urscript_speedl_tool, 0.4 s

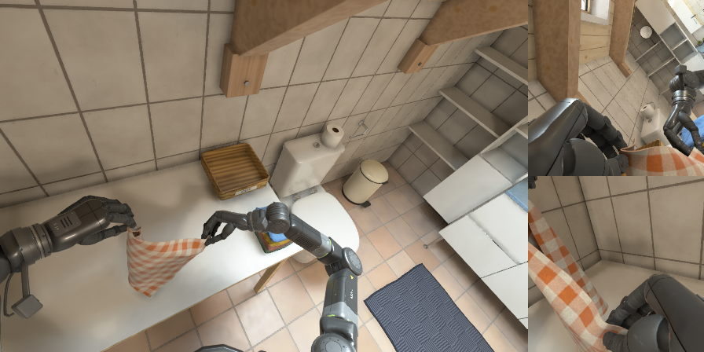R 1 744 331, -56 63 -54, -76 -14 63, 0, tips 15 40 124, 21 54 126, 4 49 125, -13 47 122, -27 49 110. L -172 561 264, 44 79 42, -58 61 -54, 0, tips 15 -42 123, 21 -56 125, 4 -54 125, -13 -51 122, -27 -52 109. Base. Camera 994, 18 76 62, 97 -23 0

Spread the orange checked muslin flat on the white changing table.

speedl(in_tool([-0.023, -0.010, -0.085, -0.15, -0.49, -0.05]), a=5) # right
rq_move(255) # right
set_thumb([0.000, 0.000, 0.000]) # right
set_index([0.000, 0.000, 0.000]) # right
set_middle([0.000, 0.000, 0.000]) # right
set_ring([0.000, 0.000, 0.000]) # right
set_little([0.000, 0.000, 0.000]) # right
speedl(in_tool([0.002, 0.025, 0.047, -0.15, -0.22, -0.43]), a=5) # left
rq_move(254) # left
set_thumb([0.000, 0.000, 0.000]) # left
set_index([0.000, 0.000, 0.000]) # left
set_middle([0.000, 0.000, 0.000]) # left
set_ring([0.000, 0.000, 0.000]) # left
set_little([0.000, 0.000, 0.000]) # left
set_base([0.000, 0.000, 0.000])
